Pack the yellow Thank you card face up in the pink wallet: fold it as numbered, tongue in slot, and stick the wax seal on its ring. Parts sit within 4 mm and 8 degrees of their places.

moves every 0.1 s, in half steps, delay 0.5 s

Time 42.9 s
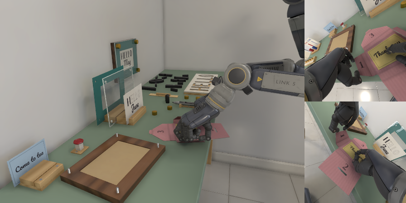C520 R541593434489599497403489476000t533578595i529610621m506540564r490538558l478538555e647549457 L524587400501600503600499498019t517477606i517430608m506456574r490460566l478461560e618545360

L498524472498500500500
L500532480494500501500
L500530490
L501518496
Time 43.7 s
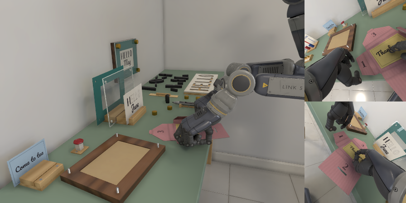C520 R541593434489599497403489476000t533578595i529610621m506540564r490538559l478538555e647549457 L524591396501600506600499498018t517477606i517430607m506456574r490460566l478461560e621544360

Ri501496502 L501504504498500498500
L500506508
L498494513
L499480515502500500500
Ri500495501 L502478518504500499500
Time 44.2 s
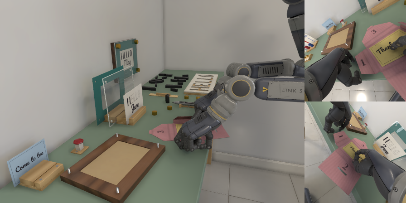C520 R541593434489599497403489476000t533578595i529610621m506540564r490538558l478538555e647549457 L524593395501600506600499498018t517477606i517430607m506456574r490460566l478461560e621544360

L502484520508500500500
Ri500497501 L500488520512500500500
Ri500496501 L500490520514500499500
L500494520515500501500
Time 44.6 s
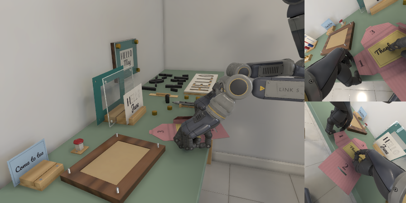C520 R541593434489599497403489476000t533578595i529610622m506540564r490538558l478538555e647549457 L523591398502600506600498498018t517477606i517430607m506456574r490460566l478461560e620545360

L500496520516500501500t501499500
L502498520516500499500
L502500520514500499500
L500502522514500499500
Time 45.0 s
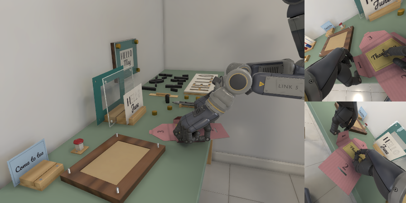C520 R541593434489599497403489476000t533578595i529610621m506540564r490538558l478538555e647549457 L524588402502599513600498498018t516477606i517430607m506456574r490460566l478461560e619545360

L500504522516500499500
L502508518515500501500
Ri500495502 L503512514510500500500
L502514510508500500500i500500501
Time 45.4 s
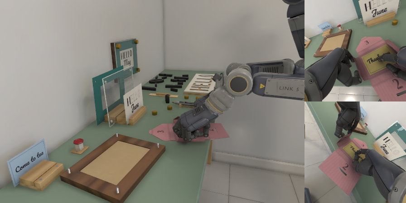C520 R541593434489599497403489476000t533578595i529610621m506540564r490538558l478538555e647549457 L524588407502597524600498498018t517476606i517430607m506456574r490460566l478461560e620545360

L500516508t500501500
L500516502502500500500
L500514498
L501512494496500501500
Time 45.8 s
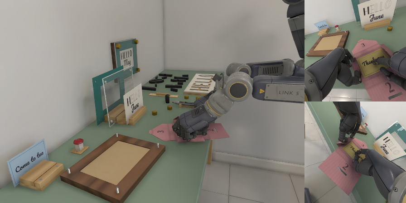C520 R541593434489599497403489476000t533578595i529610621m506540564r490538558l478538555e647549457 L524589411502594534600498498018t517476606i517430607m506456574r490460566l478461560e620544360

Ri501495503 L500508492492500500500
L502496489485500499500
L501488484482500500500
L500488478480500500500
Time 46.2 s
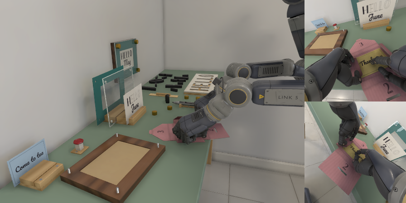C520 R541593434489599497403489476000t533578595i529610621m506540564r490538558l478538555e647549457 L524593412502593536600499497018t517477606i517430608m506456574r490460566l478461560e620544360

Ri500496501 L499496474480500500500
L498506478486500501500
Ri500497501 L499512486492500502500
Ri500497501 L499514496
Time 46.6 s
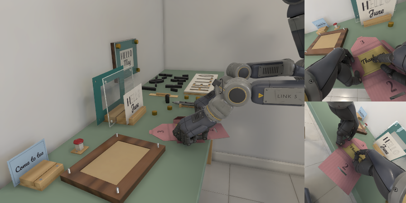C520 R541593435489599497404489476000t533578595i529610622m506540564r490538558l478538555e647549457 L524592410502596527600498498018t517477606i517430608m506456574r490460566l478461560e620545360

L501510506502500500500
L500506510506500499500
Ri500497501 L500500510508500500500
L500498510
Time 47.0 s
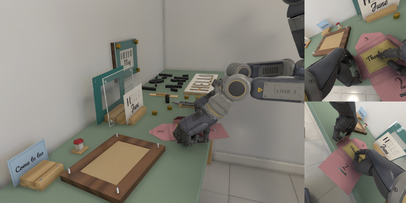C520 R541593434489599497404489476000t533578595i529610622m506540564r490538558l478538555e647549457 L524593405502599516600499498018t517477606i517430608m506456574r490460566l478461560e619545361

Ri501496500 L502494508
L501492506502500500500
Ri501495501 L501492506t501500501
Ri501494502 L500490508502500500500i500500499
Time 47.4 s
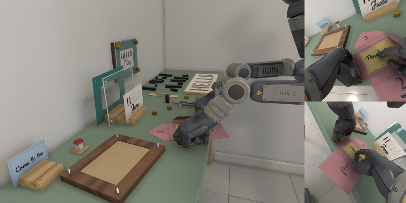C520 R541593434489599498403489476000t533578595i529610622m506540564r490538558l478538555e647549457 L524594406502598519600499498018t516477606i517430608m506456574r490460566l478461560e620545361

L500490510504500499500t501500501
L500490512506500501500
L500492512506500501500t501500500
L501496516508502500500
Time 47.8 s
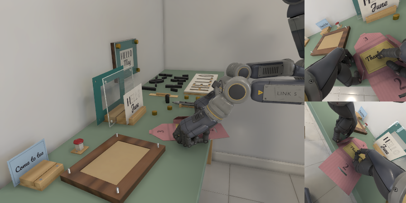C520 R541593434489599498403489476000t533578595i529610620m506540564r490538558l478538555e647549457 L524593406502598521600498498018t516476606i517430608m506456574r490460566l478461560e620545360

L502498518508502500500
L501504516508500500500
Ri501494503 L501506516510500500500
L503508514510500500500
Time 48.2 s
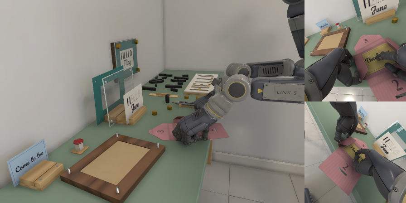C520 R541593434489599498403489477000t533578595i528610620m506540564r490538558l478538555e647549457 L524591408502597525600498498018t517476607i517430607m506456574r490460566l478461560e619545361

L502510512508500500500i500500501
L502510510506500499500t499500500
Ri501495502 L502508508
L499496496496500501500
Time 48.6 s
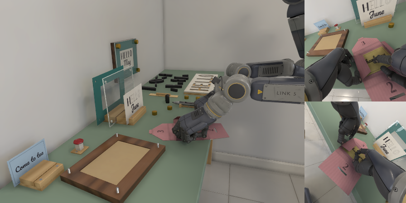C520 R541593435489599498403489477000t533578595i529610621m506540564r490538558l478538555e647549457 L524591412502595531600499498018t518476606i517430607m506456574r490460566l478461560e619545361

L501486484490500500500
L501482473484500501500
L498482470480502500500
L495478476480504500500
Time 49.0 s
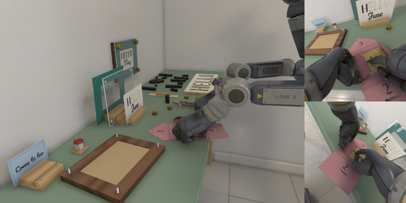C520 R540593435489599498403489477000t533578595i529610621m506540564r490538559l478538555e647549457 L524593414502594535600498498018t517476606i517430607m506456574r490460566l478461560e619545360

L489472488484510501500t501495500i501505500
L475470499486528503500t501490500i501509500
L458474506485548505500t500496499i500504498m500500499r500500499l501500499
L445482519489564504500t499500500i500503500m500500501r501500500l501500500
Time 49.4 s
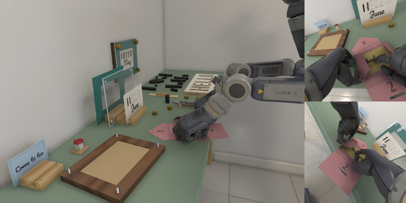C520 R541593435489599497403489476000t533578595i529610622m506540564r490538558l478538555e647549457 L524590408502597524600498498018t517476606i517430608m506456574r490460566l478461560e619545361

L436488527493574504500t500496500i500503500m500500501r500499500
L435492531493578505500t500498498i501506498m500500499r500500499l500500499
L438496535493578507500t500499500i500503500m500499500r499500500l499500500
Ri500495501 L441504542494580509500t500498501i500502501l500500501
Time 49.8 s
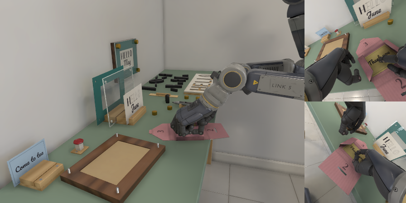C520 R541593435489599498403489477000t533578595i529610622m506540564r490538558l478538555e647549457 L518584407503599512597499478008t518469606i518436607m506457574r490460566l479461560e612548363

L442512548494582511500t501499501i500499501m500500501r500500501l500500501
L447516551495582513500t501494497i501506497m500500498r500500499l501500499
L453520548495574513500t500498500i500501500m500501500r501500500l501500500
L459528539496558511500t500497499i500504499m500500499r500500499l500500499
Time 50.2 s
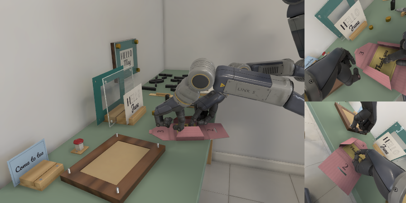C520 R540593435489599497403489476000t533578595i529610622m506540564r490538559l478538555e647549457 L505583414505600504570500429004t517468605i518440607m506457574r490460565l479461559e591552374

Ri500495502 L465532527498542509500t500502501i500498501m500500501r500500501l500500501
L476528515499522504500t500501501i500498501
L487520505498508502500
L496510499
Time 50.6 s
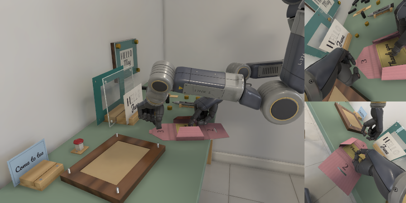C520 R540593435489599497403489476000t533578595i529610621m506540564r490538558l478538555e647549457 L491587426496600499513499401000t518464605i519443607m506457573r490460566l479461559e568548382

hold
hold
L502500500
L502502500
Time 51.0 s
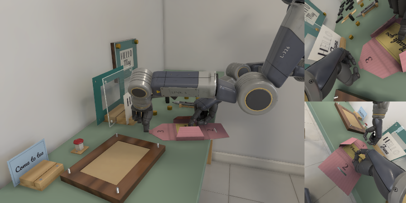C520 R540593435489599497403489476000t533578595i529610621m506540564r490538558l478538555e647549457 L486592428494600498498498400001t518465606i519441608m506457574r490460566l479461560e559544385

L502506502
L503510504502500500500
L505510503
L506506501
L510504500
